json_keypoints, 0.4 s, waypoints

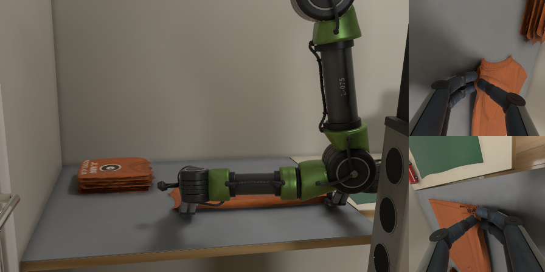R 375 64 825, 60 11 -79, -79 -7 -61, 0, tips 0 -6 142, 12 7 144, -12 8 145. L 299 499 825, 60 11 -79, 79 7 61, 0, tips 0 8 143, 12 -8 145, -12 -7 145. Base. Camera -813 463 1307, 97 -1 -24, -1 -100 2
{"right": {"points": [303.2, 51.4, 919.8, 383.3, 65.2, 830.9, 367.5, 63.8, 818.7], "thumb": [0.0, -5.5, 142.0], "index": [11.5, 6.9, 144.5], "middle": [-11.5, 8.0, 144.8]}, "left": {"points": [226.9, 486.0, 919.5, 307.1, 499.9, 830.8, 291.3, 498.5, 818.5], "thumb": [0.0, 7.7, 142.6], "index": [11.5, -7.7, 144.8], "middle": [-11.5, -7.4, 144.6]}, "base": [0.0, 0.0, 0.000]}

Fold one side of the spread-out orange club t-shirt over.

{"right": {"points": [299.1, 50.3, 922.8, 385.8, 64.6, 839.0, 356.6, 62.1, 816.5], "thumb": [0.0, -18.6, 145.5], "index": [11.5, 17.1, 146.6], "middle": [-11.5, 17.0, 146.7]}, "left": {"points": [223.0, 485.0, 922.7, 310.7, 499.6, 839.8, 280.0, 496.9, 816.0], "thumb": [0.0, 19.5, 145.5], "index": [11.5, -18.0, 146.6], "middle": [-11.5, -18.1, 146.5]}, "base": [-0.1, 0.0, 0.000]}
